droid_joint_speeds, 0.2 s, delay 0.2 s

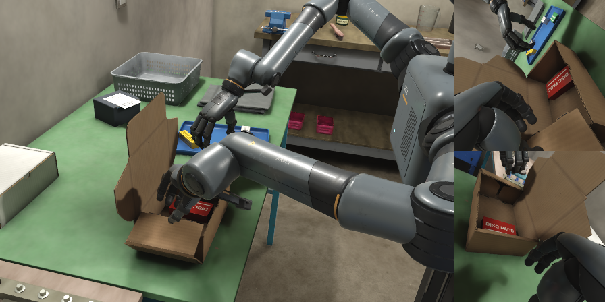R joints 114 66 -123 116 97 -19 16, 576 -94 978, 0 1 -100, 64 77 1, 68, tips 17 5 123, 27 88 125, 6 89 125, -16 88 121. L joints 51 90 -53 115 110 -35 -55, 595 253 995, 43 -1 -90, -24 96 -12, 31, tips 17 -23 123, 26 -71 125, 6 -70 124, -15 -70 121. Torso joints 645. Base. Camera 380 963 1548, 14 -86 -49, -98 -18 5

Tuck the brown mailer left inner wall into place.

[-0.57, 0.35, 0.14, 0.18, -1.62, -0.26, 1.55, 0.30, 0.000, 0.000, 0.000, 0.000, 0.000, 0.000, 0.000, 0.000, 0.000, 0.000, 0.000, 0.000, -0.10, -0.26, 0.14, -0.32, 0.23, -0.27, -0.86, 0.67, 0.000, 0.000, 0.000, 0.000, 0.000, 0.000, 0.000, 0.000, 0.000, 0.000, 0.000, 0.000, 0.001, 0.000, 0.000, 0.00]
